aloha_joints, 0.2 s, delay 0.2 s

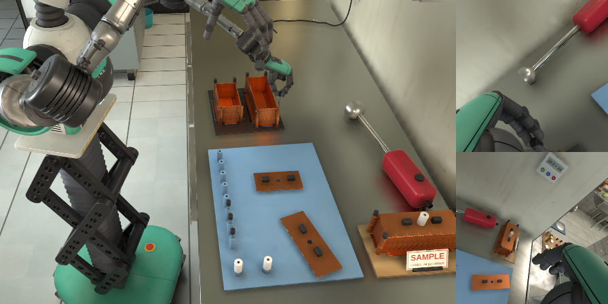R joints 123 34 -73 83 -96 103 -132, 480 -131 578, 0 0 -100, 100 0 0, 96, tips 15 -12 123, 21 106 124, 4 106 125, -13 107 122, -28 104 102. L joints 84 62 -96 98 47 -60 69, 565 317 152, 5 3 -100, -95 -30 -5, 4, tips 15 -38 124, 24 -56 125, 6 -57 125, -10 -43 56, -22 -41 51. Torso joints 385. Base. Camera 596 -900 990, -12 72 -68, 98 18 1
[1.468, 1.077, -1.670, 1.715, 0.817, -1.047, 1.200, 0.04, 0.015, -0.038, 0.124, 0.024, -0.056, 0.125, 0.006, -0.057, 0.125, -0.010, -0.043, 0.056, -0.022, -0.041, 0.051, 2.144, 0.598, -1.279, 1.451, -1.674, 1.803, -2.310, 1.00, 0.015, -0.012, 0.123, 0.021, 0.106, 0.124, 0.004, 0.106, 0.125, -0.013, 0.107, 0.122, -0.028, 0.104, 0.102, 0.385, 0.000, 0.000, 0.000]

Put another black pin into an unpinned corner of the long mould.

[1.439, 1.066, -1.677, 1.701, 0.789, -1.025, 1.222, 0.00, 0.015, -0.047, 0.121, 0.022, -0.051, 0.123, 0.006, -0.051, 0.123, -0.010, -0.043, 0.056, -0.021, -0.041, 0.051, 2.144, 0.598, -1.279, 1.451, -1.674, 1.802, -2.311, 1.00, 0.015, -0.012, 0.123, 0.021, 0.106, 0.124, 0.004, 0.106, 0.125, -0.013, 0.107, 0.122, -0.028, 0.104, 0.102, 0.385, 0.000, 0.000, 0.000]
